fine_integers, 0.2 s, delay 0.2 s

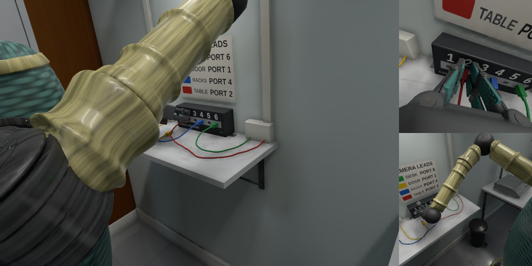R 705 299 73, 90 5 -43, 6 -100 0, 15. Camera 41 -528 400, 62 69 -36, 71 -69 -11
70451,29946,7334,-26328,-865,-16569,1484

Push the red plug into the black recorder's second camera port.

71017,30000,7328,-26193,-817,-16729,0
